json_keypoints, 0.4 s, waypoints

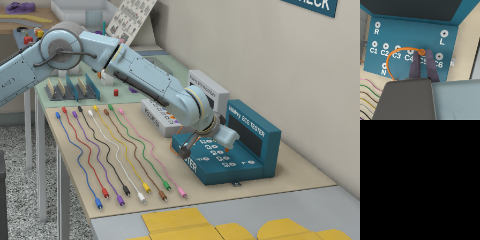R -118 -708 87, 28 -68 -68, -93 -37 -1, 11. Base. Camera -1291 -114 659, 87 -34 -37, -34 -94 8
{"arm": {"points": [-150.6, -626.3, 168.9, -103.3, -701.8, 87.2, -131.8, -713.2, 86.9]}, "base": [0.0, 0.0, 0.000]}

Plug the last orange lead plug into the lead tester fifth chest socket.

{"arm": {"points": [-152.0, -627.8, 153.6, -108.4, -705.4, 72.5, -127.0, -712.8, 72.1]}, "base": [-0.2, 0.0, 0.000]}
